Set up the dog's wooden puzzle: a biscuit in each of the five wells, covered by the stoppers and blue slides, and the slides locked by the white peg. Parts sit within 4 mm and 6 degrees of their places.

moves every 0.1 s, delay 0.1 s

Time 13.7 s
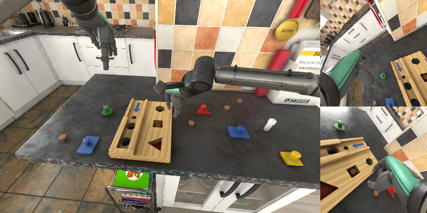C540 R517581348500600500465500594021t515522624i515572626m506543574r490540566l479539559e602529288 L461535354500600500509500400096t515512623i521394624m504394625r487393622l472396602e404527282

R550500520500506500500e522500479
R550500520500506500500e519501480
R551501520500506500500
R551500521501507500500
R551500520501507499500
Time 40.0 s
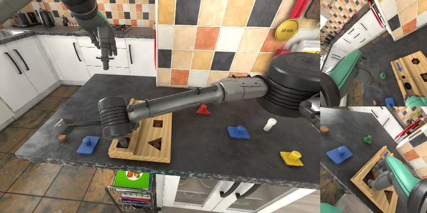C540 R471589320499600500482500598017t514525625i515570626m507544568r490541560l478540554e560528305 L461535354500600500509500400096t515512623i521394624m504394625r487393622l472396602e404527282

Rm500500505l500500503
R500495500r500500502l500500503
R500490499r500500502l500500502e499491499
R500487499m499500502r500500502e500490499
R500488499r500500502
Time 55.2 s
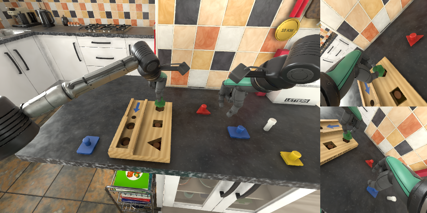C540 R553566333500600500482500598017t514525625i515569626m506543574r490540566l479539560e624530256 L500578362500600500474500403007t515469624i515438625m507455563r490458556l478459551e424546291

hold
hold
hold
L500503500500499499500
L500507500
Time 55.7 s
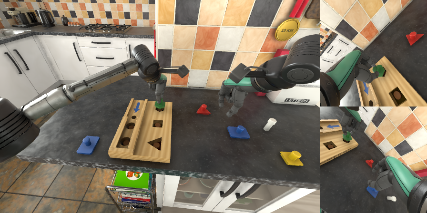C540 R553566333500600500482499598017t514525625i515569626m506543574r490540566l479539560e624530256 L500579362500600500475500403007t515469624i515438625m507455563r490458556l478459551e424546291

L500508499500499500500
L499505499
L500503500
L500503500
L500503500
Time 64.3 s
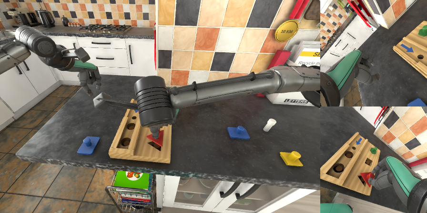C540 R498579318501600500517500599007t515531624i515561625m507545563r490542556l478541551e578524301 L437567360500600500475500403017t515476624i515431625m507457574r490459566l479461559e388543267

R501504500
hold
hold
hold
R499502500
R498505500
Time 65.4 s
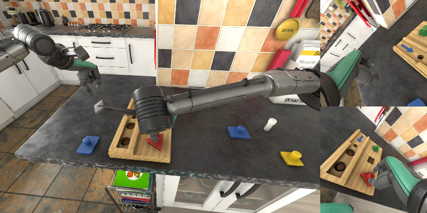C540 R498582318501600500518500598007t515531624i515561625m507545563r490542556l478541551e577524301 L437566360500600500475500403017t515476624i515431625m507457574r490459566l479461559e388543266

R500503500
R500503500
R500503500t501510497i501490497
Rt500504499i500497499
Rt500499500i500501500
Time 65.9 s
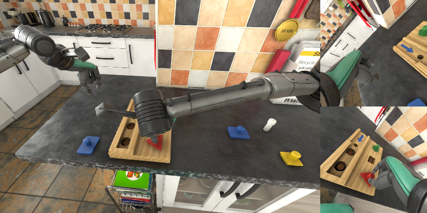C540 R497584318500600500518500598008t515530624i515562625m507545563r490542556l478541551e577525301 L437567360500600500475500403017t515476624i515431625m507457574r490459566l479461559e388543267

Rt500499500i500501500
Rt500498500i500502500
Ri500501500
R500501500
R500504499
R500508499
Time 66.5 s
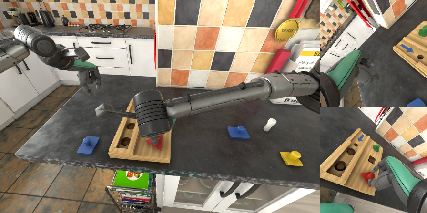C540 R497584318501600500518500598011t515528624i515564625m507545563r490542556l478541551e577525301 L437567360500600500475500403017t515476624i515431625m507457574r490459566l479461559e388543267

R500511499
R500511499m500500502r500499502l500499501
R500510499t500501500m500497504r501497503l501497503
R501511499500500500500m500497504
R501513500i500501500m500498503r500500502l501499502
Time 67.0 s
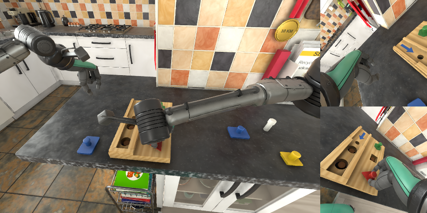C540 R497588318500600501518499598010t515528624i515564625m507543565r490540558l479539553e577528302 L437567360500600500475500403017t515476624i515431625m507457574r490459566l479461559e388543267

R501515500t501501500m500500502r500500502l500500501
hold
Rt501497500i500504500r500500502l500501502
R501509501t502495500i500506500m500500502r500501503l500500503
R501503500t502494501r500501503l500500503
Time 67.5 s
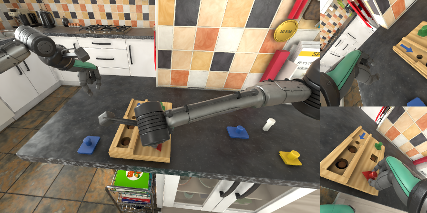C539 R497589319500600501518499598010t514529624i515565624m507542568r490540561l479539555e577528303 L437567360500600500475500403017t515476624i515431625m507457574r490459566l479461559e388543267

R501494500t502493501i500507501m500502505r500500503l500500503e500493499
R500486500i499507502
R500482500t500498500i500502501m499501504r500500502l501500502
R500485499t499501500i500498500
R500490499t499502500
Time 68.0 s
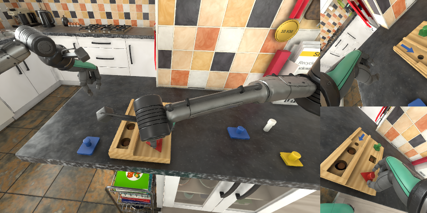C540 R497584318500600500518500598021t516522624i515572626m506543573r490540565l479539559e577525301 L437567360500600500475500403017t515476624i515431625m507457574r490459566l479461559e388543267

R500496500m500500501
Ri500498500
hold
R500499500i500499500
R500493500
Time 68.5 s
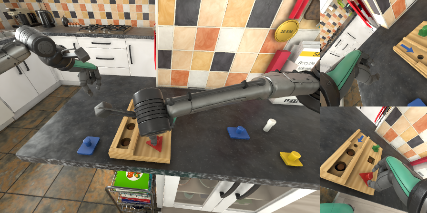C540 R497583318500600500518500598018t515524624i515570626m506543574r490541566l479539560e577525301 L437567360500600500475500403017t515476624i515431625m507457574r490459566l479461559e388543267

R500484500
R500471500
R501461500
R500456499e502480496
R501457499e501472493 Le500501501
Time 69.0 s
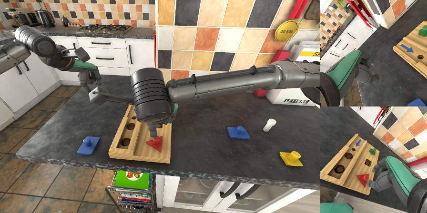C540 R498570318500600500518500598018t515524624i515570626m506543574r490541566l479539560e578519300 L437567360500600500475500403017t515476624i515431625m507457574r490459566l479461559e388543267

R500466500e499472492
R500474501e500476492
R500490499e500491497
hold
hold
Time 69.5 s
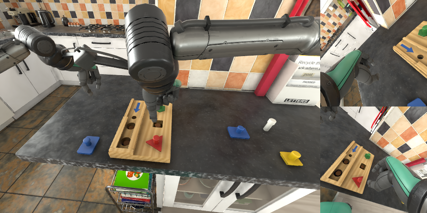C540 R497557318500600500518500598018t515524624i515570626m506543574r490541566l479539560e578510297 L437567360500600500475500403017t515476624i515431625m507457574r490459566l479461559e388542267

hold
hold
hold
R508501502500499500500
R517503505500497500500
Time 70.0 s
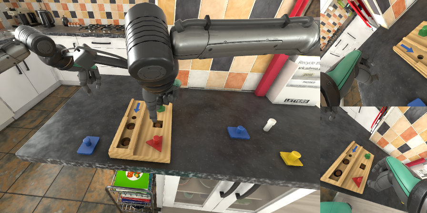C540 R498557318500600500517500598018t515524624i515570626m506543574r490541566l479539560e578510297 L437567360500600500475500403017t515476624i515431625m507457574r490459566l479461559e388543267

R530505510500495500500
R541507513500493500500
R549509515500491500500
R552510516500491500500e555518464
R553510516500491500500e550517459
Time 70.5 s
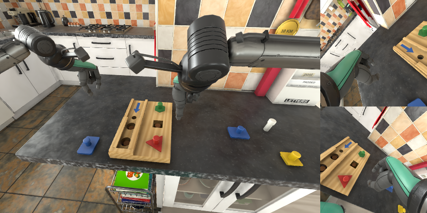C540 R519561325500600500505500600018t515524624i515570626m506543574r490541566l479539560e602518286 L437567360500600500475500403017t515476624i515431625m507457574r490459566l479461559e388543266

R553509516500491500500
R554509513500490500500
R555511509500490500500
R556511504500490500500
R556511501501490500500
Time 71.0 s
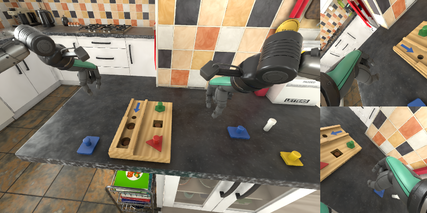C540 R546566331500600500487500599018t515524624i515570626m506543574r490541566l479539560e622528261 L437567360500600500475500403017t515476624i515431625m507457574r490459566l479461559e388543266

R555511495501490499500
R554511491500490499500
R553510486500490500500
R553510482500490500500e504514445
R552510478500490500500e500515447
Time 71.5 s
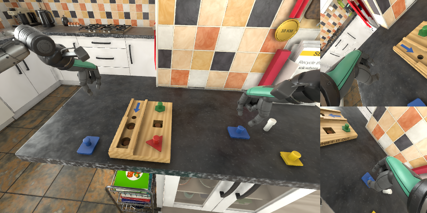C540 R571571326500600500472499596018t515524624i515570626m506543574r490541566l479539560e628534238 L437567360500600500475500403017t515476624i515431625m507457574r490459566l479461559e388542266

R550511476500490500500e496515451
R549510474500490499500e492513455
R549511473499490499500e492511461
R546511475499491499500e491510469
R540512479500492500500
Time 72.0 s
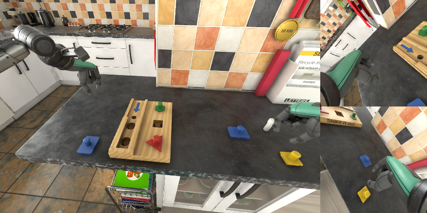C540 R599577313500600500455500589018t515524624i515570626m506543574r490541566l479539560e625542211 L437567360500600500475500403017t515476624i515431625m507457574r490459566l479461559e388543267

R527512486500494500500
R514510493
R505507497
R502504499
hold
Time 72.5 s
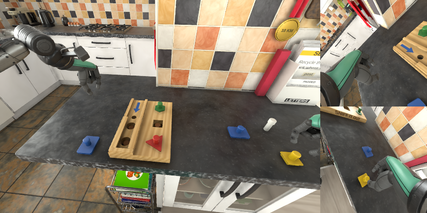C540 R607582308500600500450499587018t515524624i515570626m506543574r490541566l479539560e623543206 L437566360500600500475500403017t515476624i515431625m507457574r490459566l479461559e388542266

hold
hold
R500493500
R499489500500499499500
R499495500
R499505500
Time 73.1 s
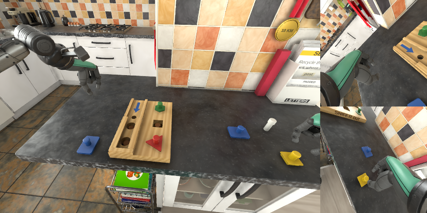C540 R607579308501600500450500586018t515524624i515570626m506543574r490541566l479539560e623543207 L437566360500600500475500403017t515476624i515431625m507457574r490459566l479461559e388542267

R500508500
hold
hold
R500500500
hold
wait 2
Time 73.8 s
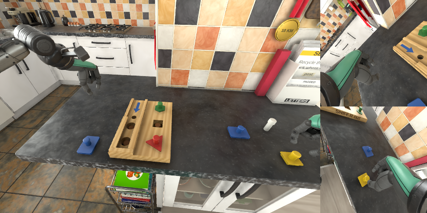C540 R607582308501600500450500586018t515524624i515570626m506543574r490541566l479539560e623543206 L437566360500600500475500403017t515476624i515431625m507457574r490459566l479461559e388542267

R500495499
R501491499499500501500
R500496499
R500505500
R500507500
R501504500
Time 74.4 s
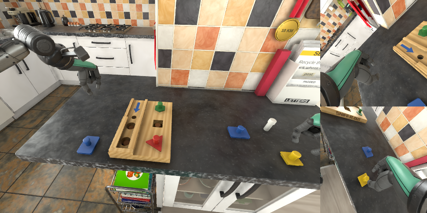C540 R607581308500600499450500586018t515524624i515570626m506543574r490541566l479539560e623542207 L437566360500600500475500403017t515476624i515431625m507457574r490459566l479461559e388542266

hold
hold
hold
R499495499e500503500
R499491499501500500500e499504500
R499496500
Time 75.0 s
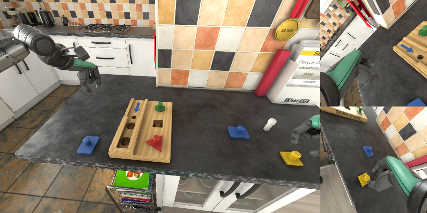C540 R607581308500600499449500586018t515524624i515570626m506543574r490541566l479539560e623543206 L437566359500600500475500403017t515476624i515431625m507457574r490459566l479461559e388542267

R499504500
R500507500
R500504500
hold
hold
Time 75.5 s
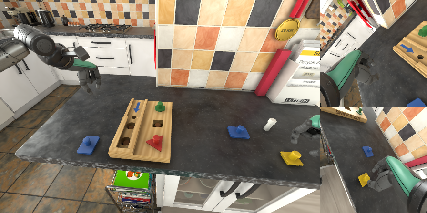C540 R607582308500600500450500586018t515524624i515570626m506543574r490541566l479539560e623543206 L437566359500600500475500403017t515476624i515431625m507457574r490459566l479461559e388542266

R500500500
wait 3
R501504499
R502510499500500499500
R502515499
R501516500t500502500i500498500
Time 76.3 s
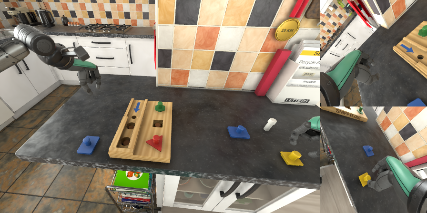C540 R607584308500600500449500586018t515524624i515570626m506543574r490541566l479539560e623543206 L437566359500600500475500403017t515476624i515431625m507457574r490459566l479461559e388542266

R501515500t500504499i500496499
R500512500t500502500i500498500
R500507500t500503499i500496499
Rt500508498i501492498m500500498r500500498l500500498
Rt500501500i500498500m500501500r499500500l499500500
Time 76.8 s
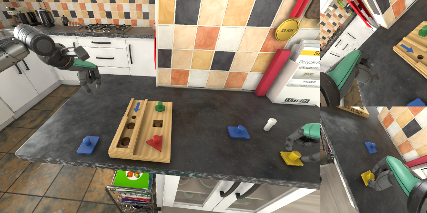C540 R607591308501600500449500586012t516527624i516566625m506543574r490541566l479539560e623543205 L437566359500600500475500403017t515476624i515431625m507457574r490459566l479461559e388542266

Rt500504499i500496499m500500498r500500499l500500499
Rt501508498i501492498m500500497r500500497l500500498
R500498500t501512497i501489497l501501497
R500492500m500500497r500500497
R497484501i501490497m500500497r500500497l501501498e501502502
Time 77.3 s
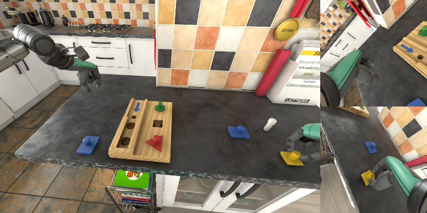C540 R608590308501600500450500586006t516531623i516562624m506543570r490541562l479540556e623543205 L437566359500600500475500403017t515476624i515431625m507457574r490459566l479461559e388542266

R486476504i502489497m500500497l500501498e502502506
R474473509t501511498m500500497r500500497l500500498
R461478514m500500497r500501497l500500498
R453486517
R448492518t500512496i501488496m500500497r500501498l500501498
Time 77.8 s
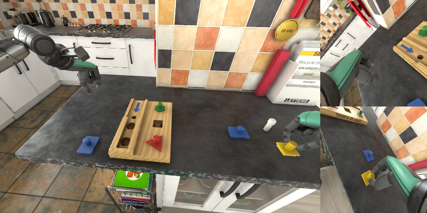C540 R596580312501600500450500586006t516532624i516562625m506543566r490541558l479540553e625541213 L437567360500600500475500403017t515476624i515431625m507457574r490459566l479461559e388543267

R447495518
R447497517
R448497517t502512496m500501499r499501499l500501499
R448497516
R447497516
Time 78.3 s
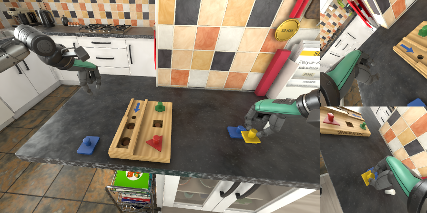C540 R569578321501600500450501586006t515532624i515562625m506544563r490542556l478542551e628535234 L437567360500600500475500403017t515476624i515431625m507457574r490459566l479461559e388542267

R446497515
R447497515
R447497515e485489555
R447497514e481486553
R447497514
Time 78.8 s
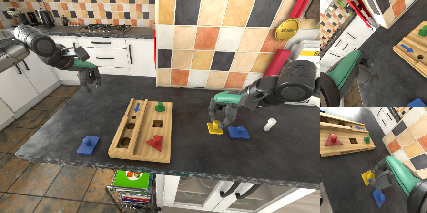C540 R542576329501600500449501586006t515532624i515562625m506544563r490542556l478542551e622530262 L437567360500600500475500403017t515476624i515431625m507457574r490459566l479461559e388543267

R447497514
R446497514
R447497514
R447498513e460489540
R450500513
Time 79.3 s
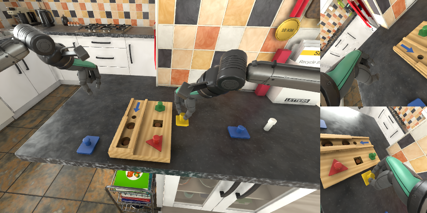C540 R515575337501600500450501586006t516532624i515562625m506544563r490542556l478542551e604524286 L437566359500600500475500403017t515476624i515431625m507457574r490459566l479461559e388542266

R458503510
R469507508
R484509504
R495510501
R501507500
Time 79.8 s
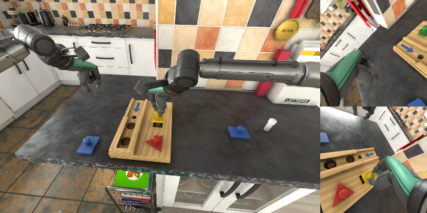C540 R498578341501600500450501586006t516532624i515562625m506544563r490542556l478542551e592524294 L437567359500600500475500403017t515476624i515431625m507457574r490459566l479461559e388542266

R501504500
Rt500512496m500501500
hold
hold
hold
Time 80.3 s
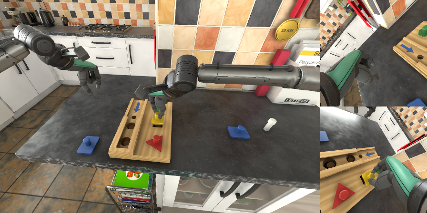C540 R498580341501600500450500586007t515532623i515562625m506545563r490542556l478542551e592525295 L437567360500600500475500403017t515476624i515431625m507457574r490459566l479461559e388542266

R500501498
R499502497
R499504497
R499504499
R500504500
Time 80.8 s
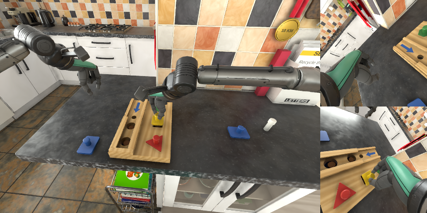C540 R498581340500600500450500586007t515532623i515562625m506545563r490542556l478542551e592526295 L437567360500600500475500403017t515476624i515431625m507457574r490459566l479461559e388542266

R500503500
R500503500
R500502500
R500502500
R500503499t501509498i501491498
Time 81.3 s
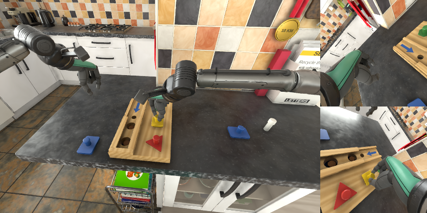C540 R498582340500600500450500586007t515532623i515562625m506545563r490542556l478542551e592526295 L437567360500600500475500403017t515476624i515431625m507457574r490459566l479461559e388542266

Rt500503499i500497499
Rt500499500i500500499
R500504499i500499500
R500508499t500501500i500499500
R501512499t500501500
